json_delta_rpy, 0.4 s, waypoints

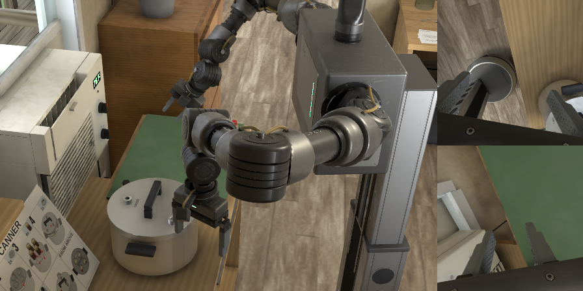R 466 -514 181, 55 -19 -81, -75 31 -58, 44. L 400 316 369, 0 0 -100, 77 -64 0, 110. Base. Camera 441 1367 1334, -6 -82 -56, -100 6 2

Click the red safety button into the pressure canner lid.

{"right": {"position": {"x": -95.5, "y": -123.5, "z": -28.0}, "rotation": {"roll": -3.9, "pitch": 14.9, "yaw": 8.6}}, "left": {"position": {"x": 0.1, "y": 0.1, "z": 0.0}}}
